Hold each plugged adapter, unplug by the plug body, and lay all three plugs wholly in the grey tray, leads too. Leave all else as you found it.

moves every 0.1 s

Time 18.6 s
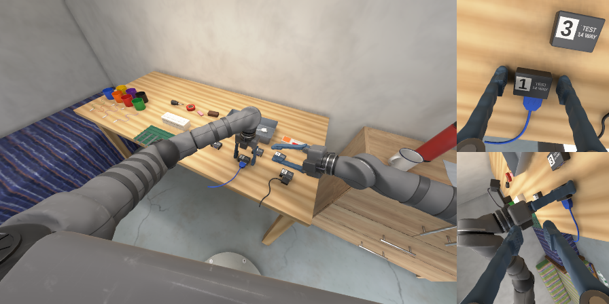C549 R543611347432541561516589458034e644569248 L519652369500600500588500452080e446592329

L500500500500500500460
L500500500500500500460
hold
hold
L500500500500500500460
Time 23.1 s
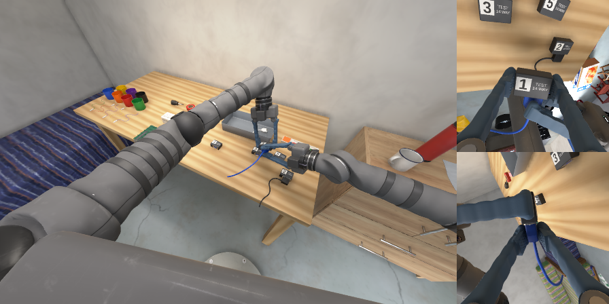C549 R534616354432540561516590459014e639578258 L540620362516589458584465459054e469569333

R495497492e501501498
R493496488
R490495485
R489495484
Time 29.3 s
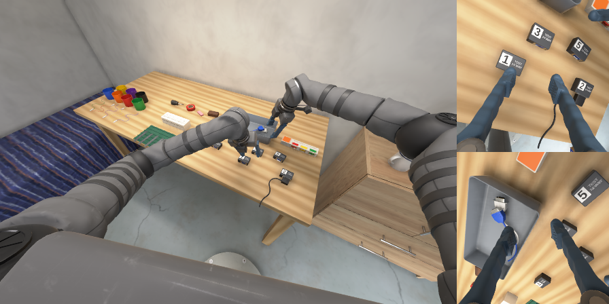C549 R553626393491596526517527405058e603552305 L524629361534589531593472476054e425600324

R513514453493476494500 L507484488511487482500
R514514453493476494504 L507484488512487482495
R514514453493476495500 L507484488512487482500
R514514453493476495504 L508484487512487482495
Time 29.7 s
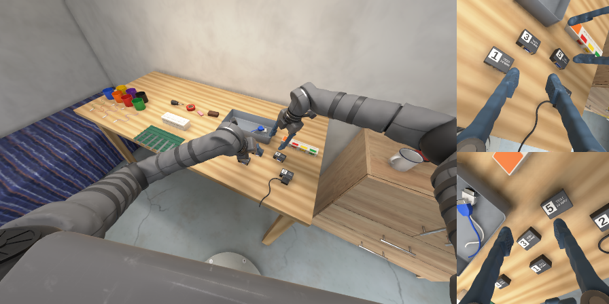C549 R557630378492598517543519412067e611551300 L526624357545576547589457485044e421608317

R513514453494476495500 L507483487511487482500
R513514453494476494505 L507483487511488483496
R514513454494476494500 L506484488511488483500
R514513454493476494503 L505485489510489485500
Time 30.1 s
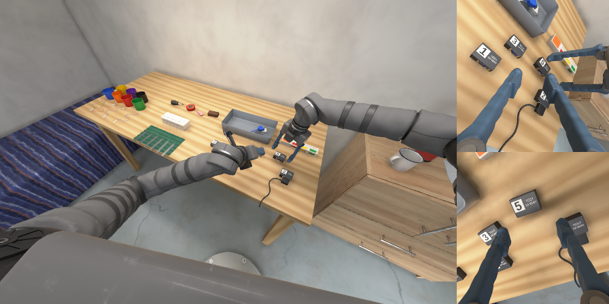C549 R561634363494599509566511425075e618549295 L528619353550560562581442491035e421616308

R513513457494478494500 L503489492508491488500
R512512460494480495500 L502491494506494492500
R509509469495484496500
R507506478496489497500
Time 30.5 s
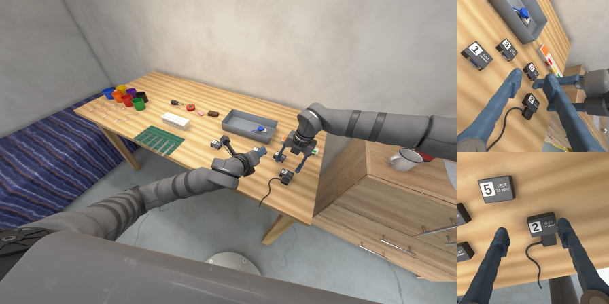C549 R565638350499600502581502442078e622548291 L529616351551550570574434493035e422621303

R504503488498493498500 L501500499501499499500
R502502494499497499500
hold
hold
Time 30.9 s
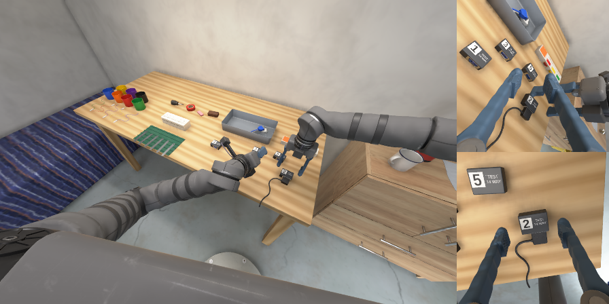C549 R566639346500600501585500447078e622547290 L529616350551549571574433493035e422622302

hold
R500507500
R501516500499500500500
R501527500
R502533500
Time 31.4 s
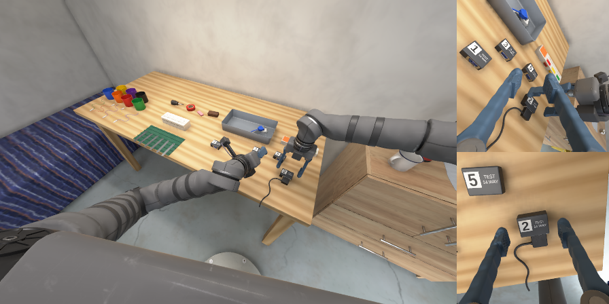C549 R567643346500600500585500447078e622549291 L530616350551549571574433493035e422622302

R501531500
R501524500
R500514500
hold
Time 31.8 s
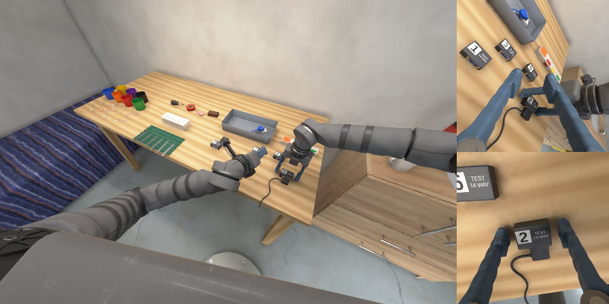C549 R567652346500600500585500447078e621554292 L529616350551549571574433493035e422622302

hold
R500500500500500500460
R500500500500500500460
R500500500500500500460
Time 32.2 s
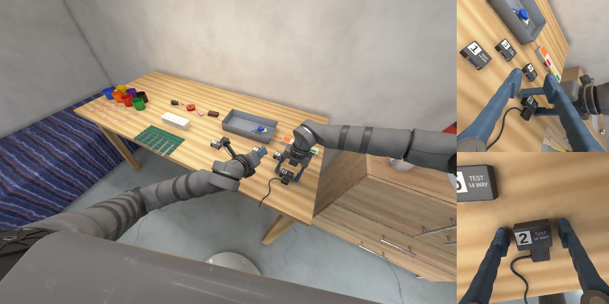C549 R567652346500600500585500447077e621555292 L530616350551549571574433493035e422622302

hold
R500500500500500500460
R500500500500500500490
R500499500500500501490 L501500500
R500494500500500501490 L507501501
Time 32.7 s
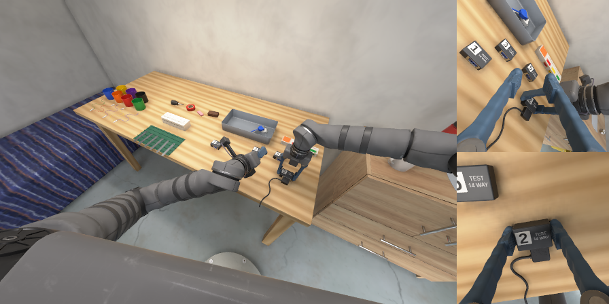C549 R567652346500600500585500447054e621555292 L530616350551549571574433493035e422622302

R500487500499501502500 L517502501
R499475502498504504500 L532505502e530502505
R497466504497508506500 L543506502499501500500
R496467506496512510500 L543506502
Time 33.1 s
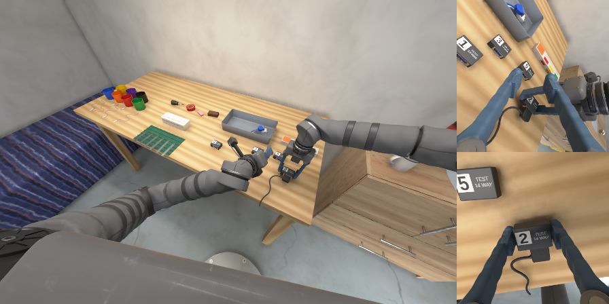C549 R566646347497600498583502444054e622552290 L538617351551549571574433493035e430622303

R495476507494515512500 L535505501
R496486507493517514500 L521503501
R495491508493518515500
R495493508493518515500
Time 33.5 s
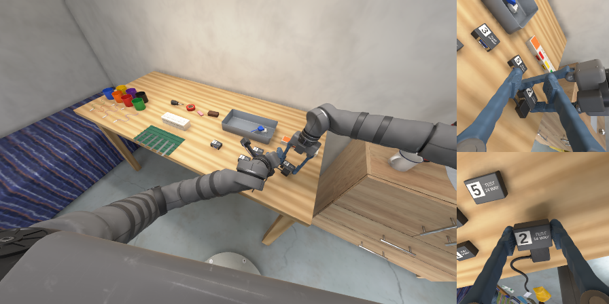C549 R565640349482598493571508430054e624553288 L546618351551549570574433493035e438623304

R495494509494518515500
R495495509494518515500
R495495509494518515500 L500500500
R495494508493518514500
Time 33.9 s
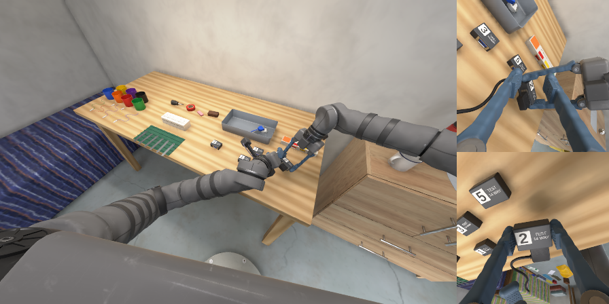C549 R563638352465593492554513417054e626557286 L547618351552549570574433493035e438623304

R495494509493518514500
R495494509493518515500
R495494509494518515500
R495494509494518515500
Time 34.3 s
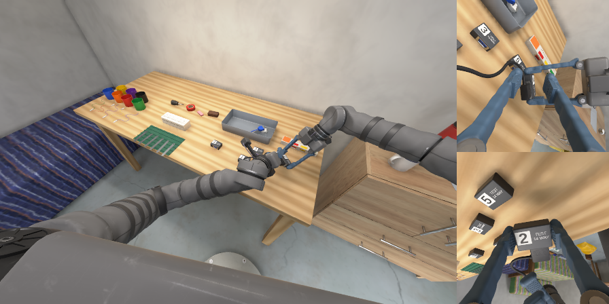C549 R562636355449586494534513407054e627562284 L547618351552549570574433493035e438623304

R495494509494518515500
R495494509493518515500
R496494509494518515500
R496494509494517514500
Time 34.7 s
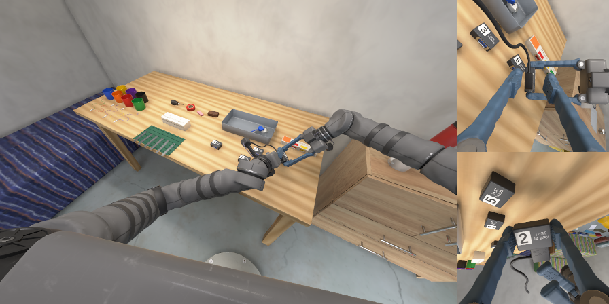C549 R560634358435576499513510401054e629567281 L547618351552549570574433493035e438623304

R496495508495516512500
R497495507496512510500
R498497505497509507500
hold
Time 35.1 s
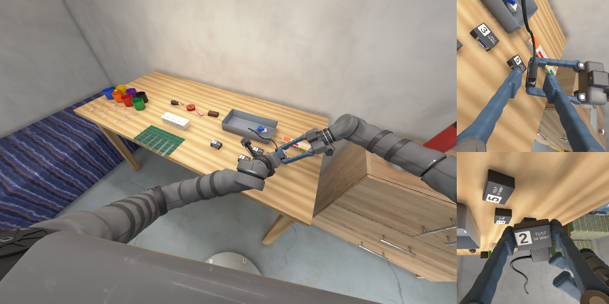C549 R559632360427568506497506400054e630571278 L547618351552549570574433493035e438623304

hold
hold
hold
L504504505
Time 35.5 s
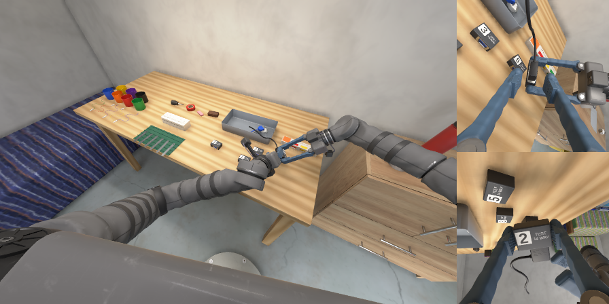C549 R559632360426567507495505400054e630571277 L547618351552549570574433493035e438623304

L509508510
L514513518e507493509
L517516522501499500500e509492511
L516514521
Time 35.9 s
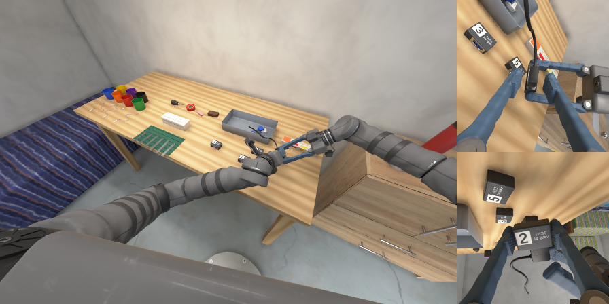C549 R559632360426567507495505400054e630571277 L551622357551549571574433493035e440621306

L512511516
L507506509
hold
hold
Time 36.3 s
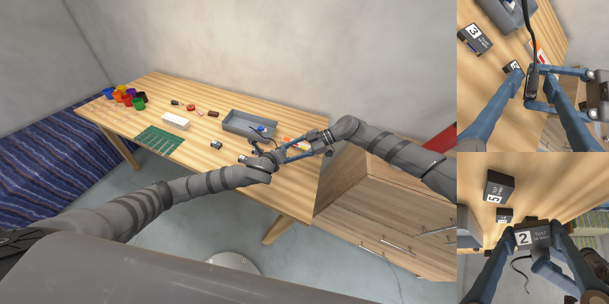C549 R559632360426567507495505400054e630571277 L553624360551549571574433493035e442620307

L500500500500501500465
hold
hold
hold
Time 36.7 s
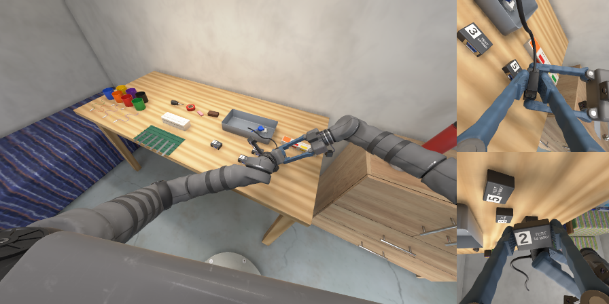C549 R559632360426567507495505400054e630571277 L553624360551549571574433492014e441620307

hold
hold
hold
L498498500
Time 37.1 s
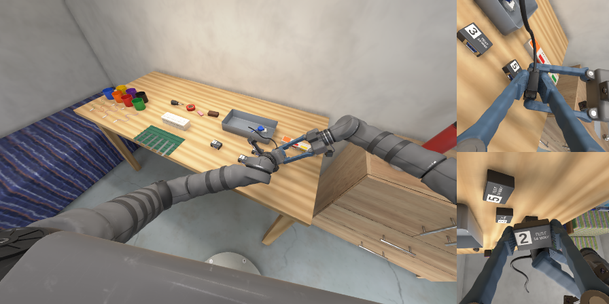C549 R559632360426567507495505400054e630571277 L553624360551549571574433492014e441620307

L497496500
L494493500
L491490500
L489487500
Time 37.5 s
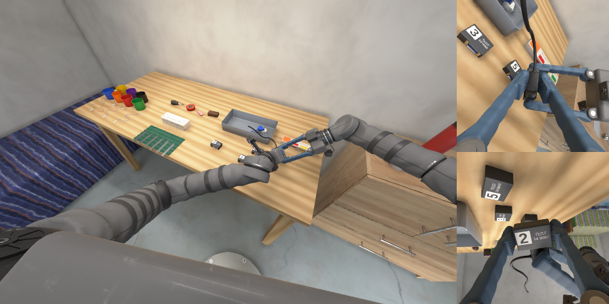C549 R558631360425566507495505400054e630571277 L552623360552549570574433493014e441620307

L487486500
L488486500
L490489500
L495495500
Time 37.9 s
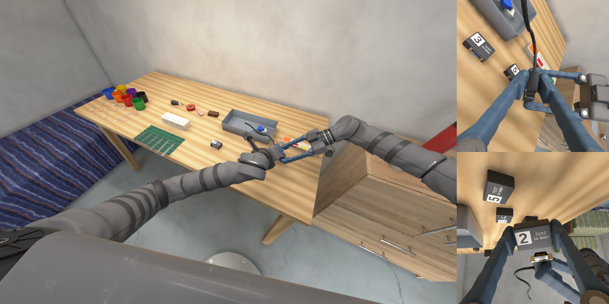C549 R559632360426567507495505400054e630571277 L549619360551549571574433492014e438619308

hold
hold
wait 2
R500500499500498499500 L499500503500501502500
R501501498501496497500 L497500507501503504500
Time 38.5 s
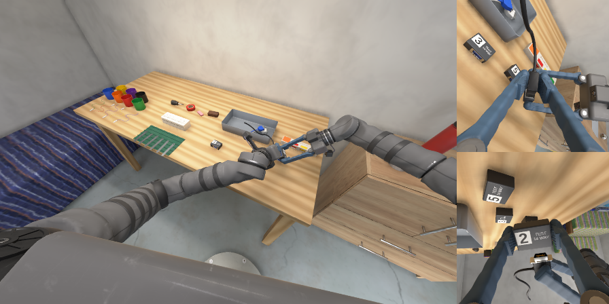C549 R559632360426567507496505400054e630571277 L548619360551549570575434492014e438619308

R502503496503492494500 L493501515503506508500e488484517
R503505494505488490500 L489502522504510512500e481476524
R504507492506485487500 L486502528505513515500e476469529
R505508490506483485500 L484503532505515517500e475465530
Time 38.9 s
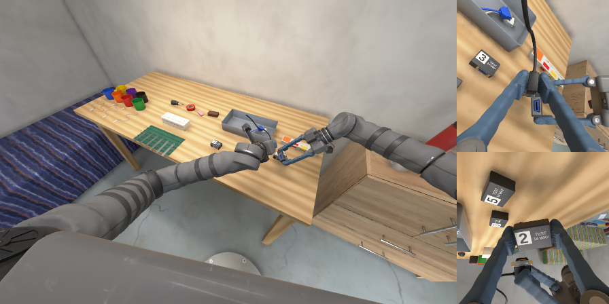C549 R560634358433574501509510401054e629569279 L545620367552552568581445481014e433613314

R505508490507482485500 L483502534506515518500e476463529
R505509490507481485500 L482502535506515519500
R505509491507481484500 L482502535506516519500
R506508491507481484500 L482502535506516519500
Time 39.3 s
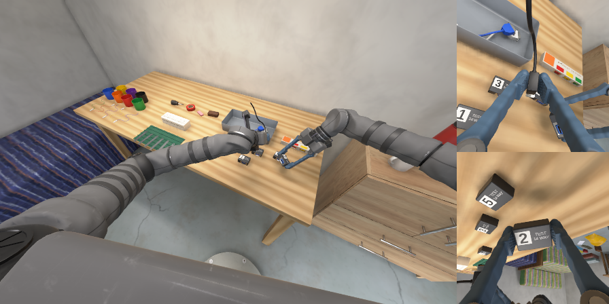C549 R561637355447585495531514406054e628564282 L540620378551559563586464463014e426602323

R506508490507481484500 L482503535506516519500
R506508490506481484500 L482503535506516519500
R505508491506480484500 L482503535506516519500
R505508491507480484500 L482502535506516519500
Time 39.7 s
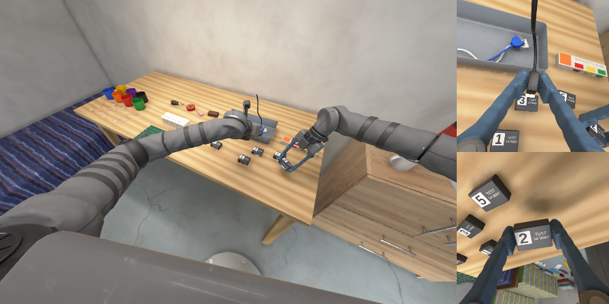C549 R563640352464593492553513416054e626560285 L534622390549565558583485446014e423591329

R506508492507481484500 L482502535506515519500
R506507491507481484500 L482502535506515519500
R506507491507481484500 L482502535506515519500
R506507492507481484500 L482502535506516519500
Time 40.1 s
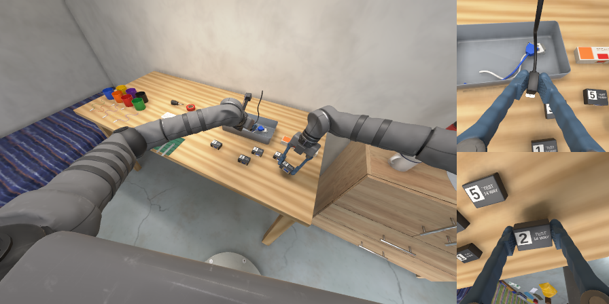C549 R565642349483598494571509430054e624555288 L528622401545571555574506433014e422582332

R506509491507481485500 L482502535506516519500
R506512492506482485500 L482503535506516519500
R504518494505486489500 L481502535507516519500
R502523497503491493500 L481502535507516518500
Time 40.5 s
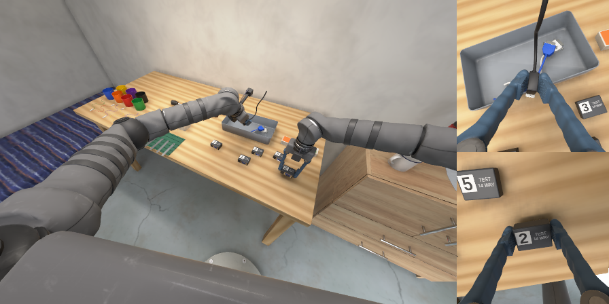C549 R567646347498600499584501445054e622552290 L523623412539576552557525422014e425576335

R501522498 L482502535507515518500
R500517499 L483502535507515519500
R500509500 L482504535507515519500
L482505535507515520500
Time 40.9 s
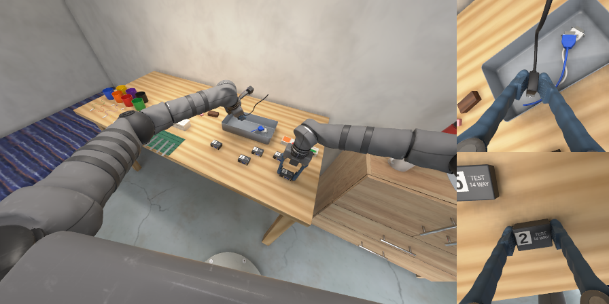C549 R567652346500600500585500447054e621555291 L517624424532579552536540416014e431571337

L483512535506514520500
L486519534507512521500
L489531530507509521500
L493540526507506520500
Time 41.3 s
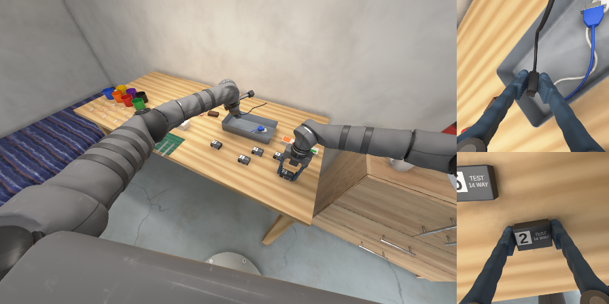C549 R567652346500600500585500447054e621555291 L513631434521582554514552416014e441570338

L496544520506503518500
L498542516506501515500
L499534511505500512500
R500500500500500500520 L500524507504499508522
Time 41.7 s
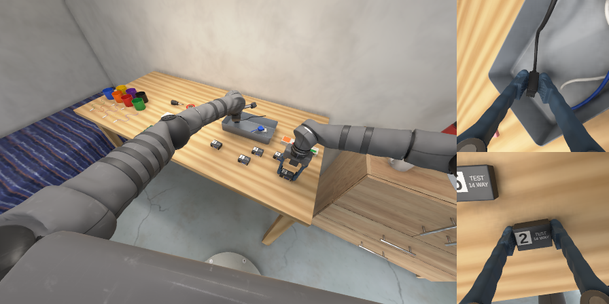C549 R567652346500600500585500447054e621555291 L512643440509581558504558419014e458573335

L500514504
hold
hold
hold
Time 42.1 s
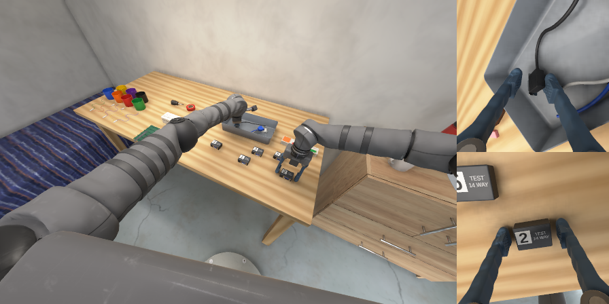C549 R567652346500600500585500447074e621555291 L512646440507580559503559419036e464575333

hold
hold
hold
hold
R500495500 L500495497498500501500
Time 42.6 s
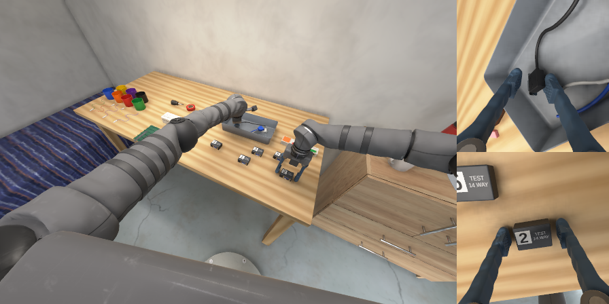C549 R567652346500600500585500447074e621555291 L512646440506580559503559420036e464575333

R500488500500500500506 L500488493496501501504
R500475499 L499474486493501501500
R499464496500500500516 L498462480489501501506e475477512
R499455485 L497450476487500501500
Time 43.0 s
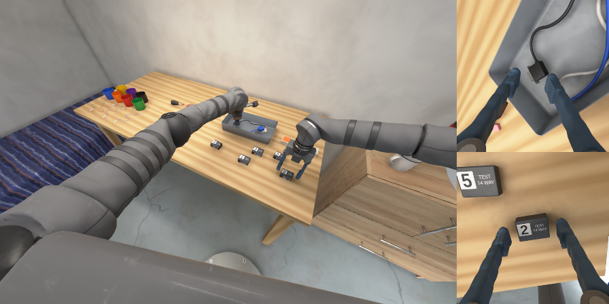C549 R567644346500600500585500447081e622551290 L512638436506585553502553415042e459572335

R498453473500500500523 L496441473486500502524
R498456465 L493440467488500502500
R497462464500500500503 L490442463491500501534
R498472471 L486449461494500501500
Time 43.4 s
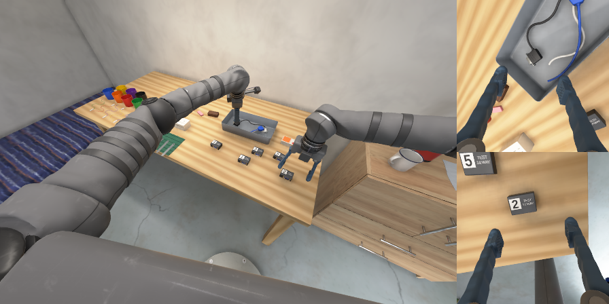C549 R566630336500600501585501447100e627543284 L510619426505590543501543410090e449562339

R499481479 L485456462496500500519e455479504
R500490488 L487468469
L491478477
R500498498 L495489486
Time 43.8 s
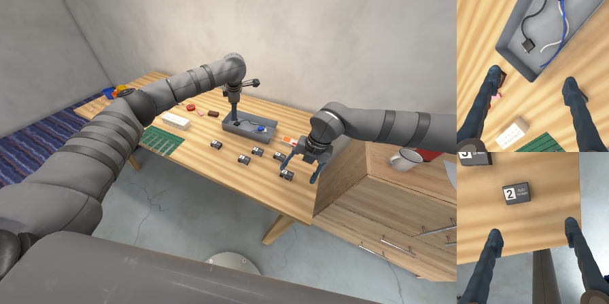C549 R566626332500600501585501447100e630541281 L506609416505591541501541409100e436557340

hold
hold
hold
L500500500
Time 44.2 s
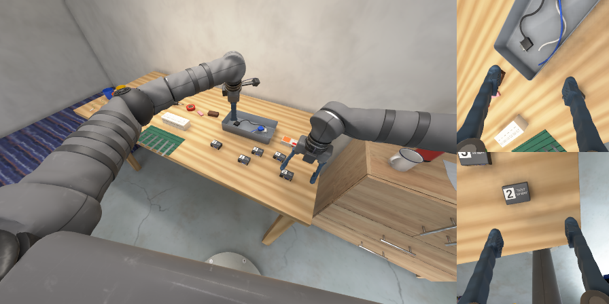C549 R566626331500600500585500447100e630540281 L505608415505591541501541409100e435556340

hold
hold
hold
hold
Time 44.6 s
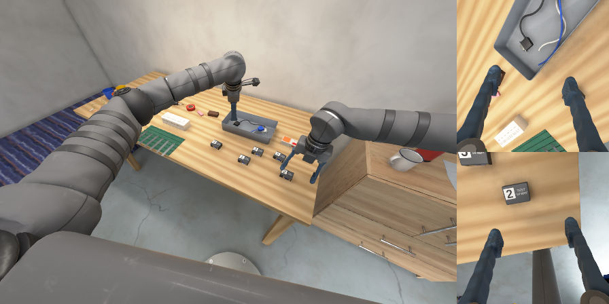C549 R566626332500600500585500447100e630540281 L505608415505591540501540409100e435556340

hold
